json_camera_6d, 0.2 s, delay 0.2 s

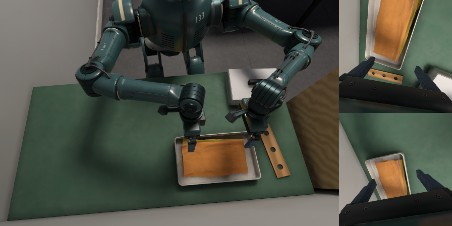R 69 73 659, 4 54 84, -7 -84 54, 110. L 263 60 662, 3 54 84, -9 -84 54, 109. Base. Camera 798, -1 -34 -94
{"right": {"position": [0.069, 0.073, 0.659], "rotation": [-0.997, 0.080, -0.004, -0.069, -0.838, 0.541], "gripper": 0.110}, "left": {"position": [0.263, 0.060, 0.662], "rotation": [-0.995, 0.095, -0.022, -0.092, -0.839, 0.536], "gripper": 0.109}, "base": [0.000, 0.000, 0.000]}

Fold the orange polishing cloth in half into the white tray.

{"right": {"position": [0.047, 0.036, 0.630], "rotation": [-0.997, 0.080, -0.009, -0.071, -0.821, 0.567], "gripper": 0.110}, "left": {"position": [0.251, 0.022, 0.633], "rotation": [-0.995, 0.095, -0.022, -0.091, -0.822, 0.562], "gripper": 0.109}, "base": [0.000, 0.000, 0.000]}
